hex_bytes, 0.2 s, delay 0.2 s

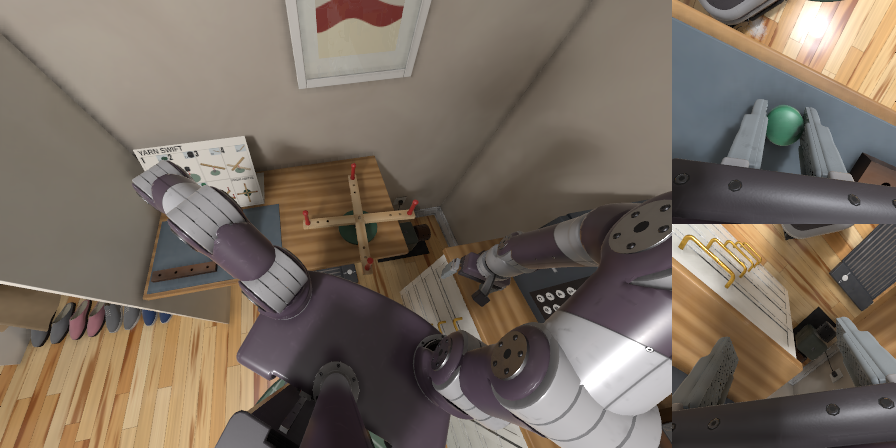R 355 635 157, -1 100 0, -91 -1 42, 94. L -384 847 270, 11 97 -23, -90 0 -43, 32. Base. Camera 880, -1 88 47, 100 1 0

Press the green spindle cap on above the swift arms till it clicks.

8008008008008008000008716F36CF804821801C2B800800800
